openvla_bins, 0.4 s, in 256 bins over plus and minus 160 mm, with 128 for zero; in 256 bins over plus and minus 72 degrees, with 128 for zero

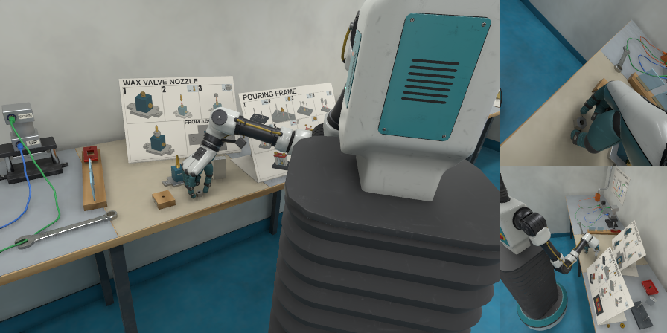R -155 77 1000, -5 88 47, -69 31 -65, 17, tips 15 24 125, 15 70 125, 7 43 74, -10 40 66, -21 39 60. Base. Camera 1382, 5 -88 -47

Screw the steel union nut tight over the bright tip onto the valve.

128 128 128 128 128 128 26 128 133 128 128 125 128 128 128 128 128 128 128 128 128 128 128 128 128
